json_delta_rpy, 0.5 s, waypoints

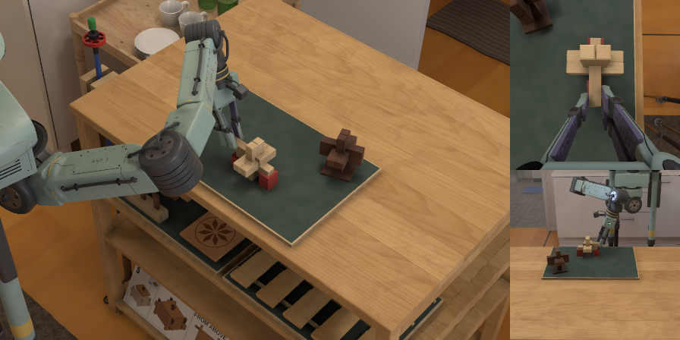R 684 -101 88, 5 -34 -94, -99 -17 0, 19. Base. Camera -163 -1250 1380, 44 56 -70, 79 -61 1

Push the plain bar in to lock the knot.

{"arm": {"position": {"x": 2.5, "y": -12.9, "z": 0.0}, "grip": 0.08}, "base": {"forward": 0.1, "left": -0.1, "turn_left": 0.0}}
